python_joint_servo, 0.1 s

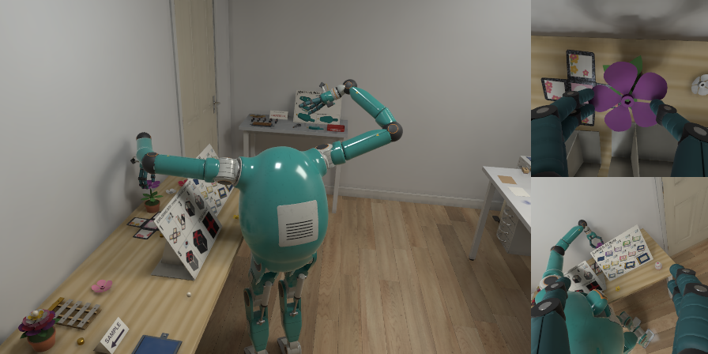R joints 94 132 -37 120 -13 66 -92, 273 -234 553, 43 76 -50, 66 -64 -40, 126, tips 0 -75 146, 12 74 147, -12 74 147. L joints 64 86 -48 72 -88 96 -28, 460 551 167, -6 1 -100, 86 -51 -6, 74, tips 0 50 145, 12 -41 147, -12 -41 147. Torso joints 468. Base. Camera -1495 608 1068, 86 -31 -42, -33 -94 1
right.servo_j([1.639, 2.299, -0.654, 2.091, -0.229, 1.147, -1.602])
right.gripper.move(0.126)
right.move_thumb(0.000, -0.075, 0.146)
right.move_index(0.012, 0.074, 0.147)
right.move_middle(-0.012, 0.074, 0.147)
left.servo_j([1.123, 1.503, -0.837, 1.260, -1.527, 1.667, -0.497])
left.gripper.move(0.074)
left.move_thumb(0.000, 0.050, 0.145)
left.move_index(0.012, -0.041, 0.147)
left.move_middle(-0.012, -0.041, 0.147)
torso.move(0.468)
base.move(0.000, 0.000, 0.000)

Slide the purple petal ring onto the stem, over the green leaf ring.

left.servo_j([1.117, 1.502, -0.838, 1.261, -1.528, 1.661, -0.496])
left.gripper.move(0.059)
left.move_thumb(0.000, 0.048, 0.145)
left.move_index(0.012, -0.039, 0.147)
left.move_middle(-0.012, -0.039, 0.147)
